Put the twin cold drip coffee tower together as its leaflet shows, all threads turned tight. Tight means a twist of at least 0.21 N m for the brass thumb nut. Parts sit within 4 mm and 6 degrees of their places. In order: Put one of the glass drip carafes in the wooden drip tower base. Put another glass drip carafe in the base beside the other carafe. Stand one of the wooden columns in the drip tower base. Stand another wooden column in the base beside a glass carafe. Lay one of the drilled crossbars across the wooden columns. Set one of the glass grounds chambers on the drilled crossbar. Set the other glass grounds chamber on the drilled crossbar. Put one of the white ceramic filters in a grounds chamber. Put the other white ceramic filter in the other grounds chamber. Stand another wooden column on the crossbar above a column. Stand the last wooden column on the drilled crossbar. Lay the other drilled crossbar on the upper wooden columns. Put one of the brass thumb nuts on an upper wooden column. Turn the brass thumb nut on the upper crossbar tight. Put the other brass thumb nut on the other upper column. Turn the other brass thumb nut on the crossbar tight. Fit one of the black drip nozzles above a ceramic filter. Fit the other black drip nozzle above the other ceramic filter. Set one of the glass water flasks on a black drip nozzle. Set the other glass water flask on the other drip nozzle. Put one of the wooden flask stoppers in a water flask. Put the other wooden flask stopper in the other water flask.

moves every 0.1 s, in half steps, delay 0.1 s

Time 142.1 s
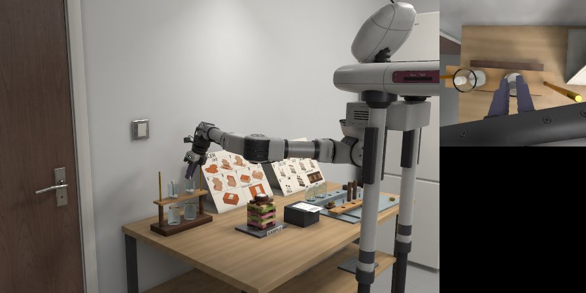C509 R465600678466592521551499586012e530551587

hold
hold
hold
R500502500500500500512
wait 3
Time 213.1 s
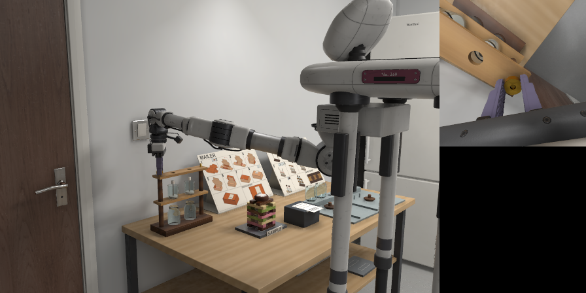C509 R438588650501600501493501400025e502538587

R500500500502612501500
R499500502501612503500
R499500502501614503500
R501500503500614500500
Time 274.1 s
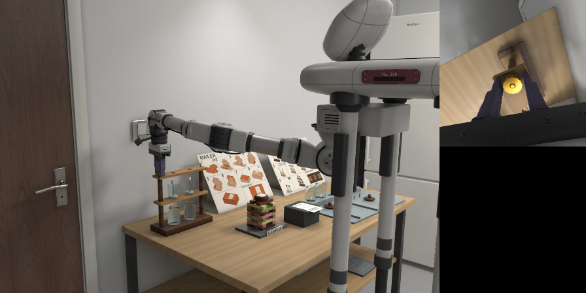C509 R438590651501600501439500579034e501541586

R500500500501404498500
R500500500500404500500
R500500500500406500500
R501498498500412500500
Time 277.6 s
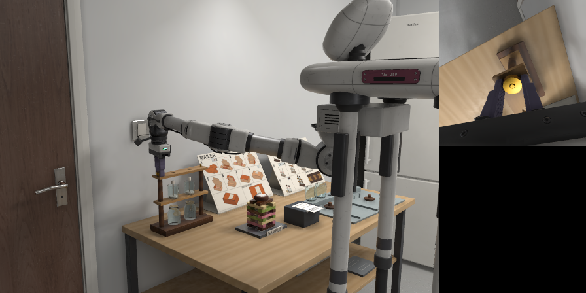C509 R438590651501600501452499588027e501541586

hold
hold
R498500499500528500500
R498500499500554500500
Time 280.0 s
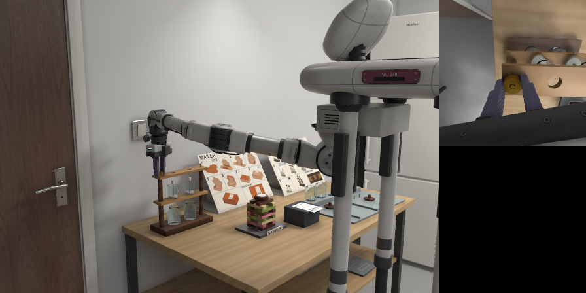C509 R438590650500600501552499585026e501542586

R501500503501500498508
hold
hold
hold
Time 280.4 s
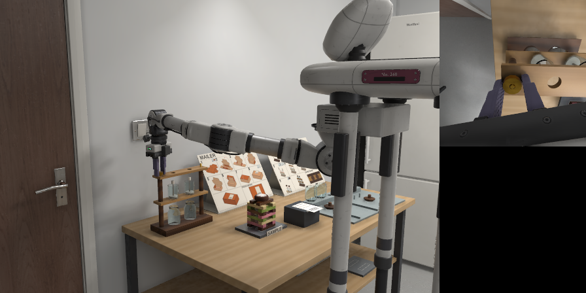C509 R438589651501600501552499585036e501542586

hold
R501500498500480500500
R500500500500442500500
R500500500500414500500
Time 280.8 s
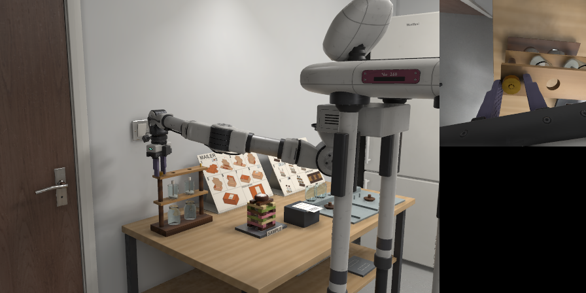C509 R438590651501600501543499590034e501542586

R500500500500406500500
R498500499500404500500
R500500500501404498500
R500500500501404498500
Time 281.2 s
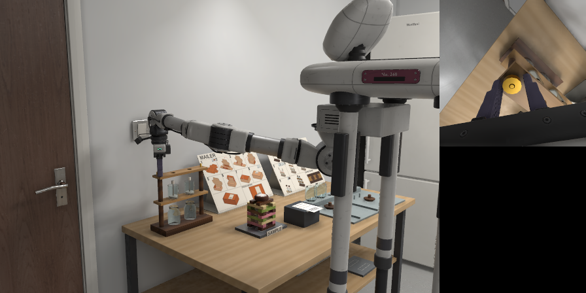C509 R438590651501600501476499597034e501541586

R500500500500404500500
R500500500500404500500
R500500500500404500500
R500500500501404498500
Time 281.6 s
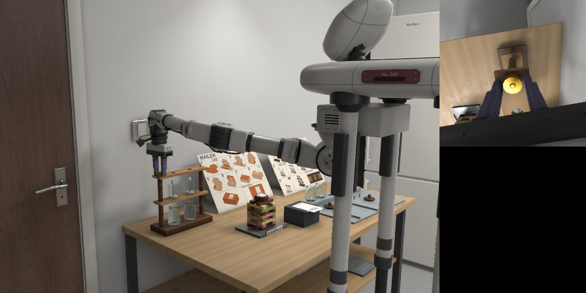C509 R438590651501600501419500558034e501541586

R500500500501406498500
R500500500500426500500
R500500500500462500500
hold
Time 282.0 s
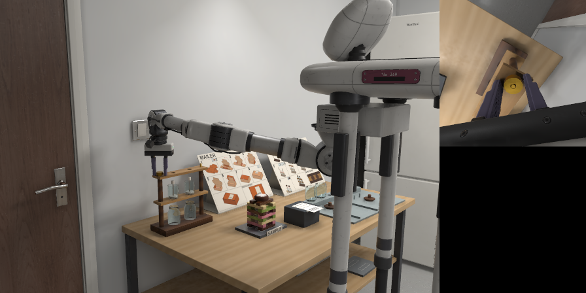C509 R438590651501600501400501504034e501541586

hold
R500500500500502500466
hold
hold
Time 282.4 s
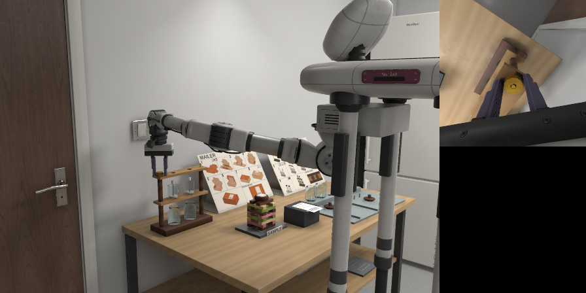C509 R438590651501600501400501503034e501541586

hold
hold
R503500499500500500500
hold
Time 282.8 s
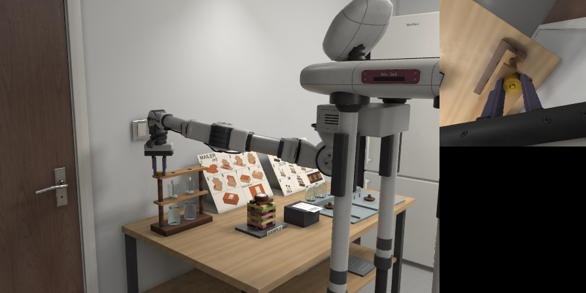C509 R438590651501600501400501502026e501541586

hold
R503500499500528500500
R503500499499554502500
R502500501499568502500
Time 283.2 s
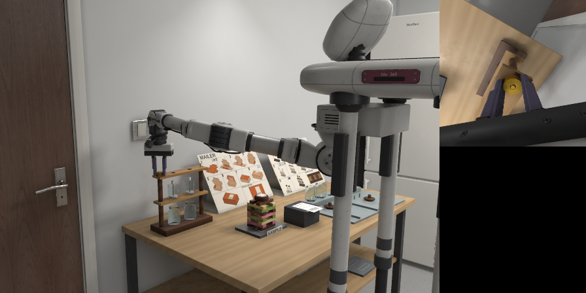C509 R438590650501600501401500514027e501541586

R504500501500566500500
R504500501501544498500
hold
hold
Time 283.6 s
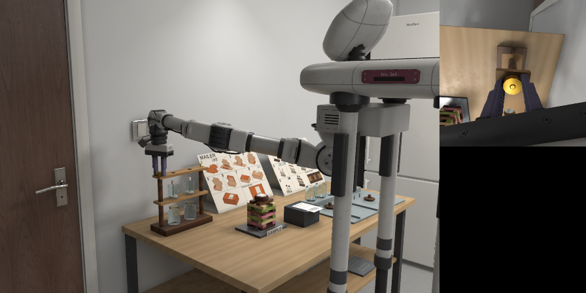C509 R438590651500600501413500549027e501541585

hold
R502500501500528500500
R502500501500554500500
R502500501499566502500
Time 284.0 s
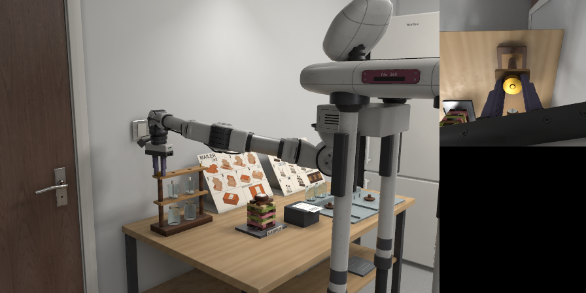C509 R438590651501600502420500560026e501541586

R501500498499562502500
R501500498500542500500
R500500500
hold
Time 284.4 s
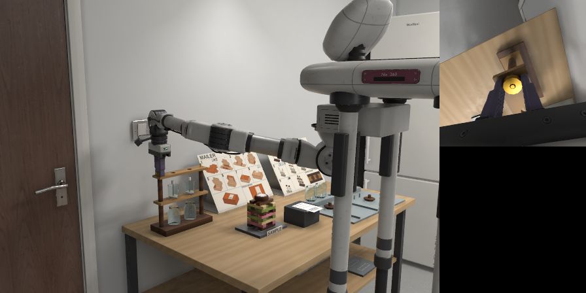C509 R438590651501600502445499584027e501541585

hold
R500500500500528500500
R500500500499550502500
R500500500499538502500
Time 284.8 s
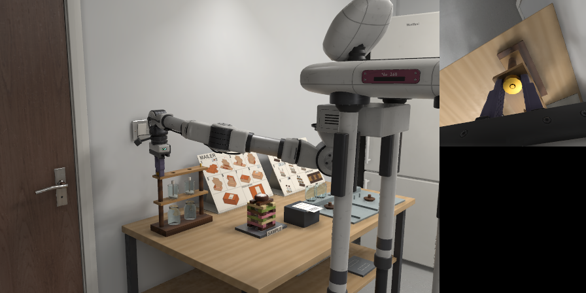C509 R438590651501600501456499590027e501541586

R500500500500514500500
hold
hold
R500500500500500500511
hold
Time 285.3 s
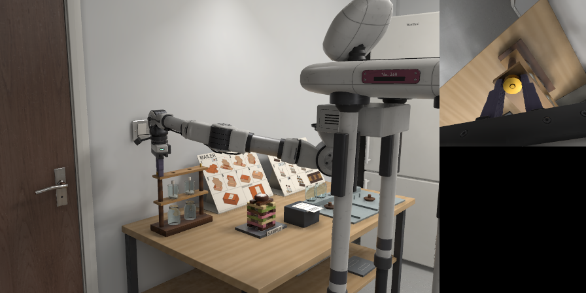C509 R438590651501600501467499594027e501541586

hold
hold
hold
hold
R500486500
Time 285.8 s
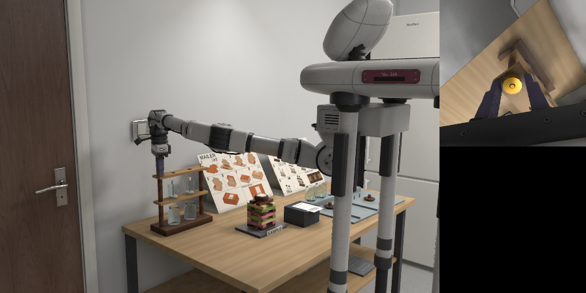C509 R438590651501600501467499594038e501541586

R500470500
R502462501
R508460501500498500500
R527456507500494500500
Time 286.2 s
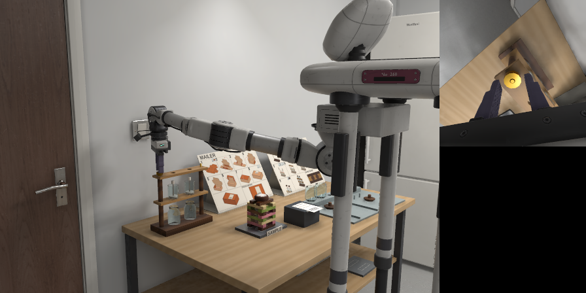C509 R438585651501600501467499594038e502539587

R549454511500488500500
R578460514500482500500
R598472518500478500503
R608484522500476500500
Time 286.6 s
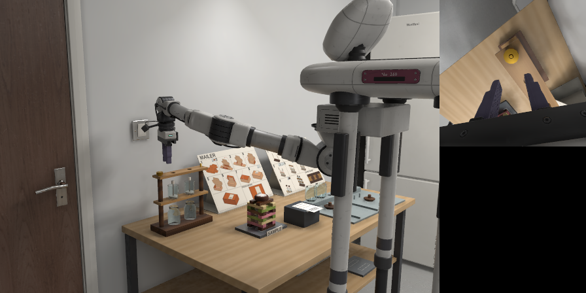C509 R448576653500600501459499591038e502534581

R610496522499476497500
R611510523499476497500
R611518523501476498500
R609526524501476498500
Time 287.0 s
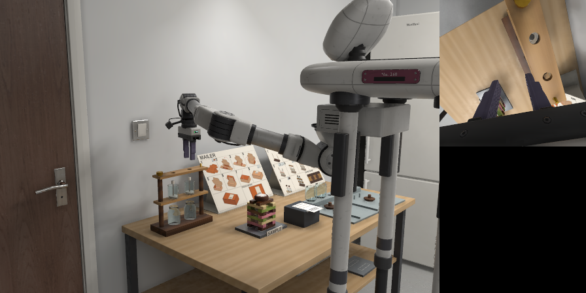C509 R471574658500600500444499583041e501530573

R607532524501476498500
R606536525501478498500
R605536523501478498500
R605534523499476497500
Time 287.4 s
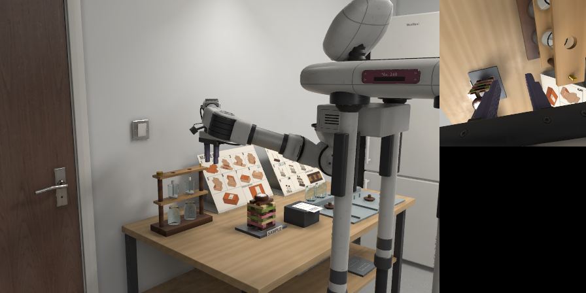C509 R493580663499600501431499572041e501530573

R607532524499476497500
R607530524500476500500
R607530524500478500500
R607528524501478498500
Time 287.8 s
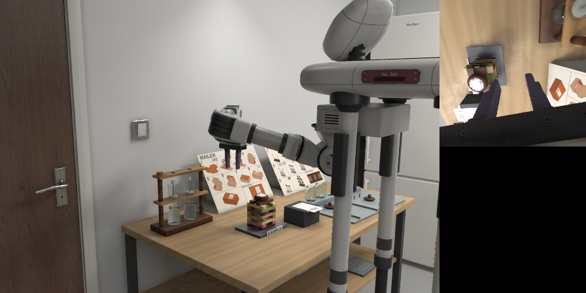C509 R516587668500600500419499559041e502530579

R607528524501476498500
R605528523501476498500e519490555
R605526523500476500500
R603524522500478500500
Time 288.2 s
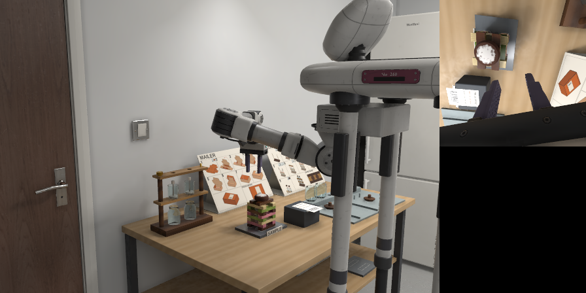C509 R538593674500600501411500545041e505529589

R596522519501480498500
R569516515501484498500
R546508510500490500500
R522502504500496500500
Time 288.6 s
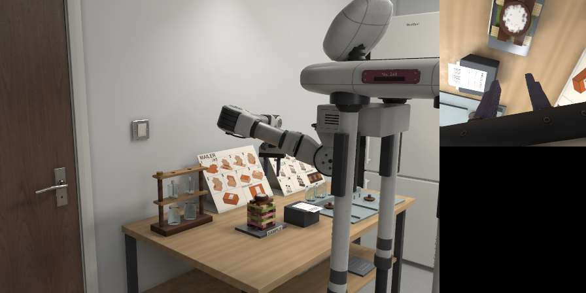C509 R558598678500600500405500531041e510528601

hold
hold
hold
hold
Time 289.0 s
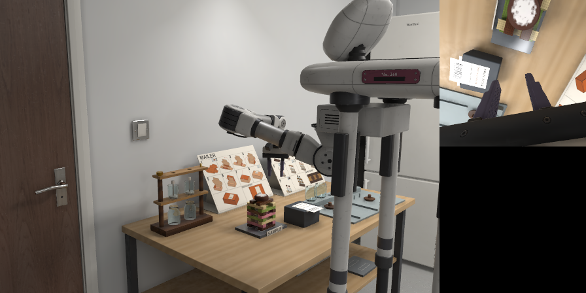C509 R560598679500600500404500529041e511527603

B500498500
B500494500
B500487500
B500480500
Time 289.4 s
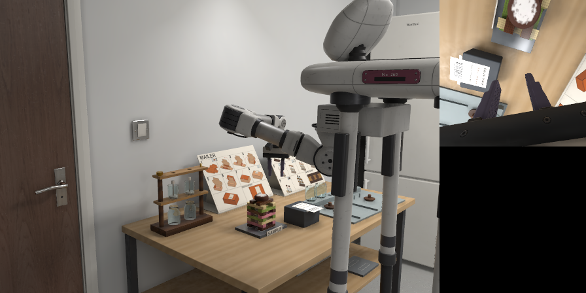C509 R561598680500600501404500529041e512528604

B500474500
B500469500
B500465500
B500462500
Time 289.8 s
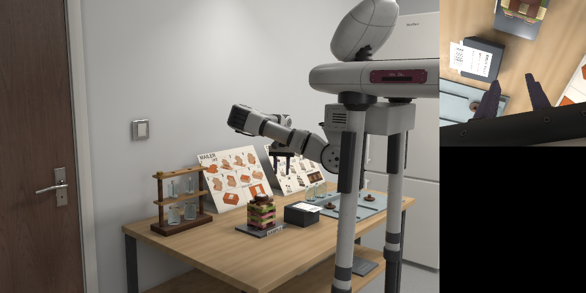C509 R570598688500600501404500530041e519528611

B500460500
B500458501
B500458501
B500459500
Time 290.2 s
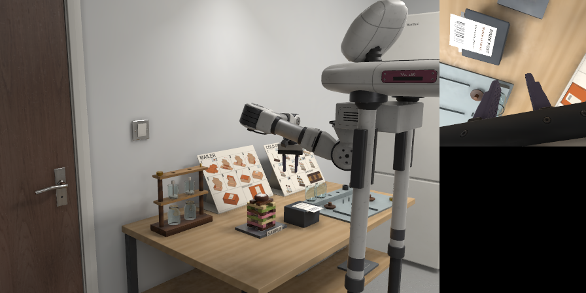C509 R582598700500600500404500529041e531528623

B500462500
B500466500
B500470500
B500475500
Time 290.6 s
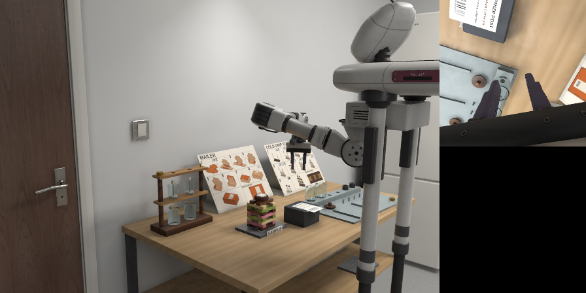C509 R593598711500600500404500529041e542528634

B500481500
B500488500
B500494500
hold
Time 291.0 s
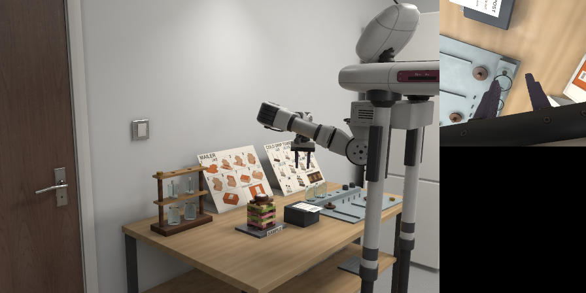C509 R598598716500600500404500529041e548527641

hold
hold
hold
R514504503500498500500
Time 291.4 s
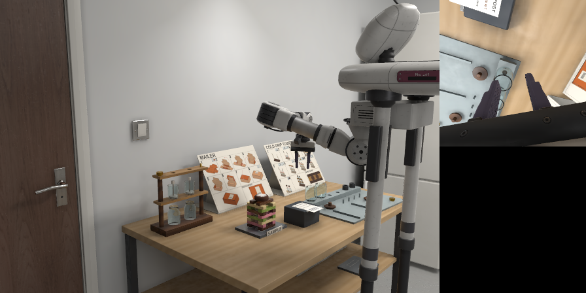C509 R598598716500600500404500529041e548527641

R532506506500494500500
R560512511500488500500
R584518517500482500500
R599522521500480500500
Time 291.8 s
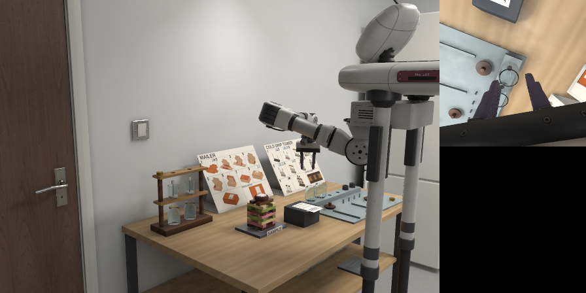C509 R607600718500600500403500523041e551527645

R605524523500478500500
R606524521500478500500
R608524522500478500500
R608524522500478500500
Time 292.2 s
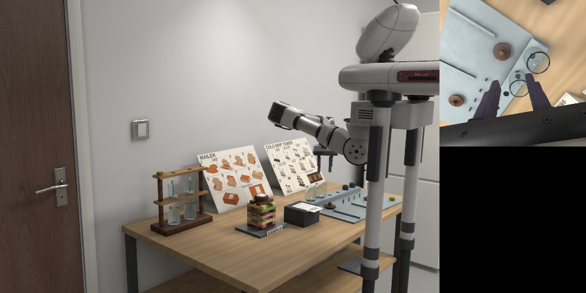C509 R629605723500600500400500508041e562528661

R608524522501478498500
R606524521501478498500
R606524521501478498500
R608522522500478500500
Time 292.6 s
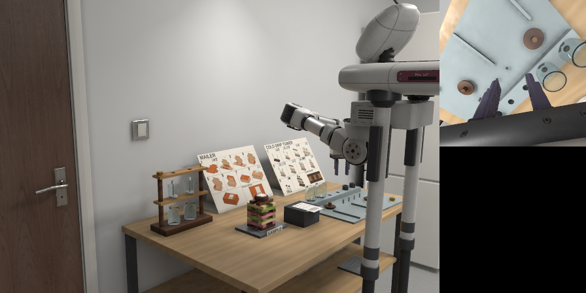C509 R652610728500600500400500491041e577531675

R608522522500478500500
R607522524502478501500
R605522523502478501500
R608524522501478498500
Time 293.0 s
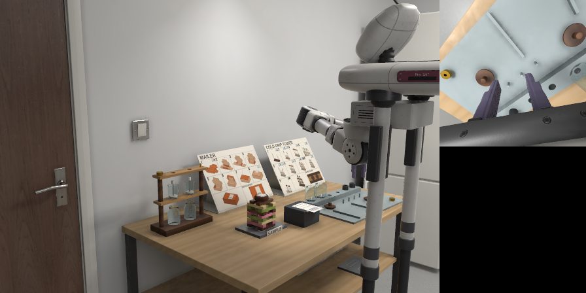C509 R675615733500600500403500475041e597535686

R606526521501478498500
R605530523501478498500
R603536522502478501500
R599544521502478501500
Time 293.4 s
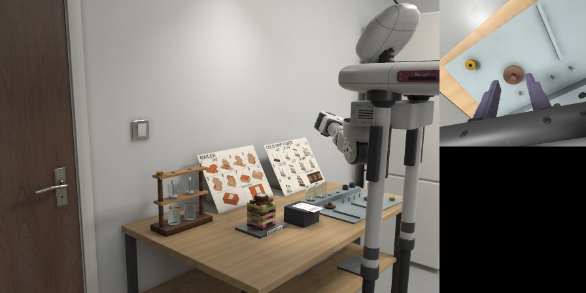C509 R697621738500600499409500459041e618542692

R596550519503478499500
R585558519501478498500
R571562516500480500500
R545554512502486501500
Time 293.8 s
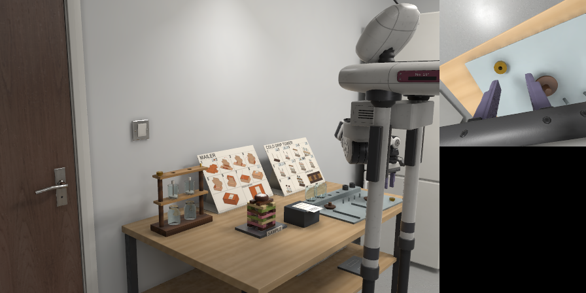C509 R716632742500600498417499445041e641552692

R523538507503492499500
R505520504501496498500
hold
hold
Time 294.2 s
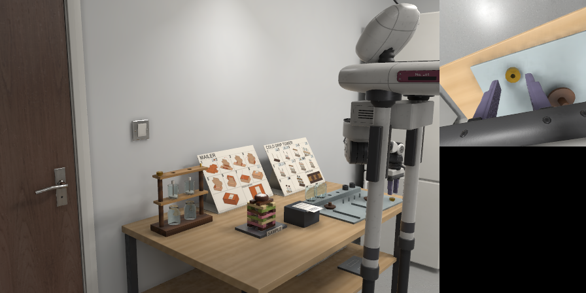C509 R720640743500600499420499440041e651559689

hold
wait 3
R498500499
hold
hold
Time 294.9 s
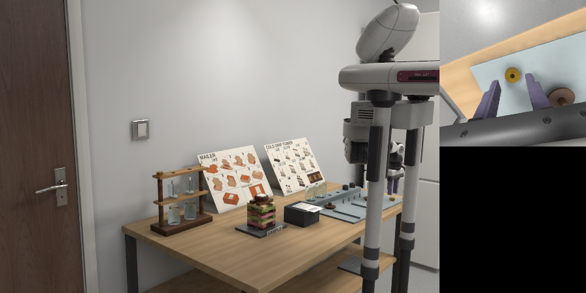C509 R720639743500600499420500440041e650559690

hold
R501504498500510500500
R501512498500520500500
R502526501500524500500
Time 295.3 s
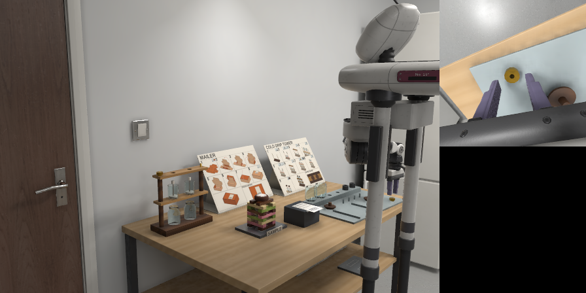C509 R720640742500600499417500444041e650559690

R502534501502524501500
R500534500502516501500
R498528499
hold
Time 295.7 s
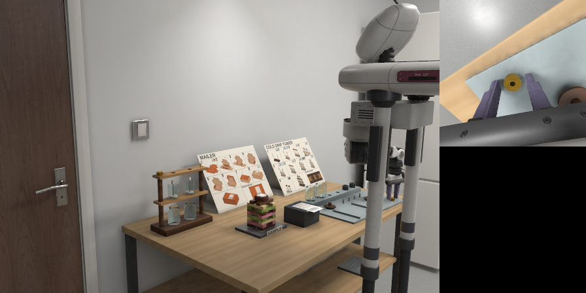C509 R720647742500600499410500456041e651563689

R500504500
hold
R500500500500500500460
hold
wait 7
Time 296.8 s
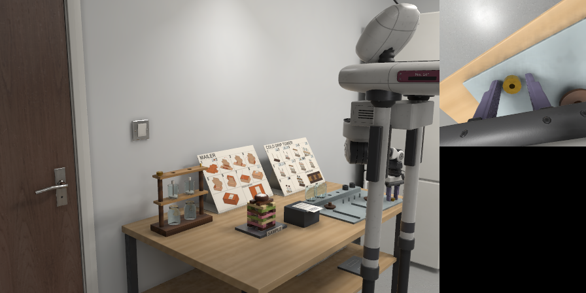C509 R720648742500600500410500456039e652564689

hold
hold
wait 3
R500488500
R500476500
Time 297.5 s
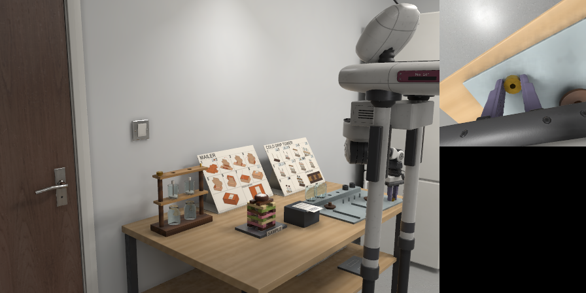C509 R720648742500600500410500456025e652564689

R494464500500494500500
R482458497500488500500
R458446492498478499500
R436436487498470499500
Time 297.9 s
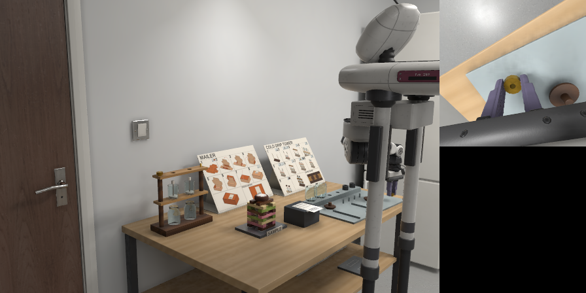C509 R718640742500600500413500451025e648559690

R416436483500464500500
R406442482500462500500
R401448479498462499500
R397452478498464499500
